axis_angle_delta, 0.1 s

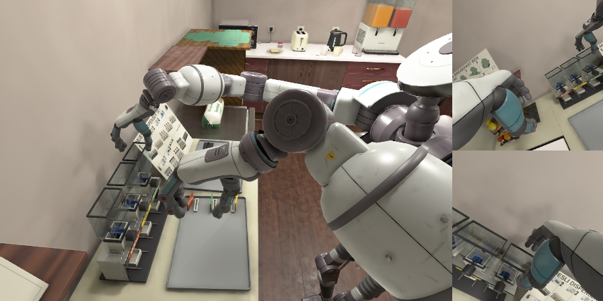R 914 -277 333, 1 1 -100, 97 -24 1, 72, tips 21 12 153, 34 104 154, 9 105 154. L 716 187 492, 16 -3 -99, -97 20 -16, 50, tips 21 -23 153, 34 -93 154, 9 -93 154. Base. Camera 727 517 867, -15 -79 -59, -98 18 1

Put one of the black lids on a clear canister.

right position: 0.0 0.0 1.8; rotation: -1.00 -0.02 0.07 0.1; gripper: 7.3; thumb: 0.0 0.0 0.0; index: 0.0 0.0 0.0; middle: 0.0 0.0 0.0
left position: 0.0 0.0 0.0; thumb: 0.0 0.0 0.0
